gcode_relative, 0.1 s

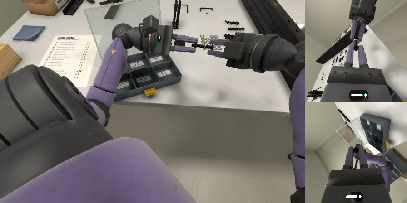R 426 192 166, 6 90 -43, -44 -36 -82, 14. L 393 237 164, 64 -77 -1, -55 -44 -71, 12. Camera 110 56 404, 34 41 -85, 76 -65 0

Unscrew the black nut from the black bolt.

T1 G91 G1 X0.0 Y0.0 Z0.0 A0.0 B0.0 C0.0 S0.0
T2 G91 G1 X-0.2 Y0.2 Z0.1 A-8.0 B9.6 C-0.7 S2.2
